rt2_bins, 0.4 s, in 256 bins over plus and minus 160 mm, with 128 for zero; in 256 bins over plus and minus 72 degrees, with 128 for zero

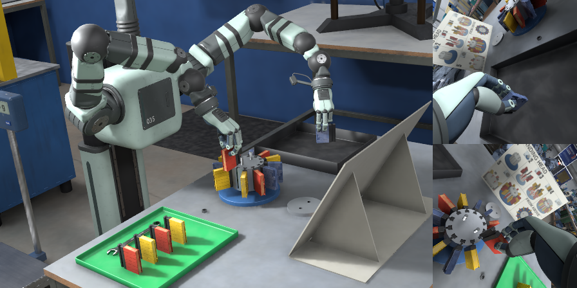R 454 -83 155, -8 4 -100, 100 4 -8, 7, tips 13 31 105, 18 52 104, 3 50 103, -8 34 56. L 491 330 81, -7 8 -99, -61 78 10, 7, tips 13 -28 104, 20 -47 106, 5 -48 105, -8 -36 47. Base. Camera 1416 -1276 784, -60 71 -37, 79 61 -9

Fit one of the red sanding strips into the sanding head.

0 128 128 128 128 128 128 255 128 128 128 128 128 128 128 128 128 128 128 128 128 129 113 129 129 128 255 128 128 128 128 128 128 128 128 128 128 128 128 128 128 128
